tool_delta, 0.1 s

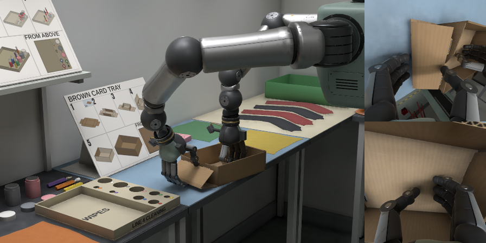R 157 628 1840, 1 100 3, 59 -3 81, 26, tips 0 -20 142, 23 24 145, 0 24 145, -23 24 145. L 8 601 1711, 42 84 35, 63 -55 55, 66, tips 0 42 145, 23 -41 147, 0 -41 147, -23 -42 146. Base. Camera 646, 0 25 97, 100 1 0

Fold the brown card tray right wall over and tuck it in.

R499502509500500500512t500491503i500503501m500503502r500504501 L501500500500500500502t500501500i500500500m500500500r500500500 B500500500
